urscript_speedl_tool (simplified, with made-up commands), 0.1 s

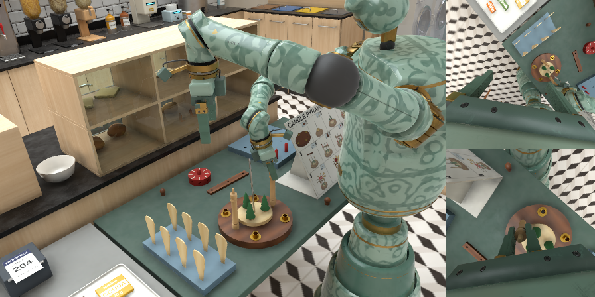R 115 692 1074, 26 97 4, 13 0 -99, 21. L -60 373 799, 0 100 0, 9 0 100, 110. Base. Camera 853, -3 48 88, 100 7 0

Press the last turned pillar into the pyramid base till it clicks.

right: speedl(in_tool([-0.006, -0.001, 0.032, 0.00, 0.00, 0.00]), a=5)
right: rq_move(254)
left: speedl(in_tool([0.000, 0.000, 0.000, 0.00, 0.00, 0.00]), a=5)
left: rq_move(0)
set_base([0.000, 0.000, 0.00])
